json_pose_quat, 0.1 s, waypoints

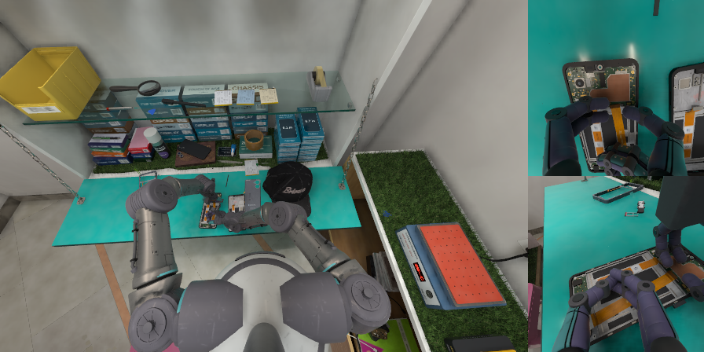R 331 208 766, 36 79 -50, 91 -41 0, 0, tips 0 -4 95, 8 -1 96, -8 -2 95. L 395 188 762, 9 0 -100, -24 -97 -2, 12, tips 0 12 84, 8 -12 84, -8 -11 85. Camera 48 -5 1528, 52 -3 -86, -6 -100 0
{"right": {"position": [0.331, 0.208, 0.766], "rotation": [0.271, -0.726, -0.471, -0.422], "gripper": 0.000, "thumb": [0.000, -0.004, 0.095], "index": [0.008, -0.001, 0.096], "middle": [-0.008, -0.002, 0.095]}, "left": {"position": [0.395, 0.188, 0.762], "rotation": [0.006, -0.992, 0.122, -0.043], "gripper": 0.012, "thumb": [0.000, 0.012, 0.084], "index": [0.008, -0.012, 0.084], "middle": [-0.008, -0.011, 0.085]}}

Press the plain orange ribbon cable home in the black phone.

{"right": {"position": [0.330, 0.208, 0.763], "rotation": [0.271, -0.727, -0.472, -0.419], "thumb": [0.000, -0.002, 0.093], "index": [0.008, -0.002, 0.096]}, "left": {"position": [0.396, 0.189, 0.755], "rotation": [0.006, -0.992, 0.117, -0.039], "index": [0.008, -0.011, 0.085]}}
